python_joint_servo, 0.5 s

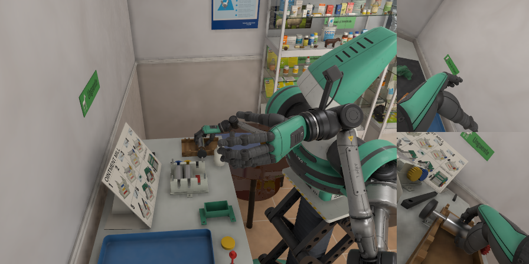R joints -22 16 66 86 90 -53 -71, 236 -659 35, 49 -12 -87, 83 -23 50, 33, tips 16 23 124, 24 71 125, 7 71 125, -10 41 59, -21 40 53. L joints 78 46 -17 126 43 -95 124, 459 194 672, 74 -66 -11, -66 -75 4, 96, tips 15 12 123, 21 -106 124, 4 -106 125, -13 -107 122, -28 -104 102. Torso joints 330. Base. Camera 684 649 986, -27 -80 -53, -95 33 -2
right.servo_j([-0.386, 0.271, 1.158, 1.504, 1.567, -0.924, -1.239])
right.gripper.move(0.033)
right.move_thumb(0.016, 0.023, 0.124)
right.move_index(0.024, 0.071, 0.125)
right.move_middle(0.007, 0.071, 0.125)
right.move_ring(-0.010, 0.041, 0.059)
right.move_little(-0.021, 0.040, 0.053)
left.servo_j([1.360, 0.798, -0.292, 2.206, 0.758, -1.658, 2.166])
left.gripper.move(0.096)
left.move_thumb(0.015, 0.012, 0.123)
left.move_index(0.021, -0.106, 0.124)
left.move_middle(0.004, -0.106, 0.125)
left.move_ring(-0.013, -0.107, 0.122)
left.move_little(-0.028, -0.104, 0.102)
torso.move(0.330)
base.move(0.000, 0.000, 0.000)

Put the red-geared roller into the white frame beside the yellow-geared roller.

right.servo_j([-0.410, 0.273, 1.166, 1.560, 1.553, -0.927, -1.179])
right.gripper.move(0.018)
right.move_thumb(0.018, 0.051, 0.115)
right.move_index(0.023, 0.057, 0.121)
right.move_middle(0.006, 0.057, 0.120)
right.move_ring(-0.010, 0.042, 0.056)
right.move_little(-0.021, 0.041, 0.052)
left.servo_j([1.356, 0.800, -0.288, 2.207, 0.760, -1.657, 2.165])
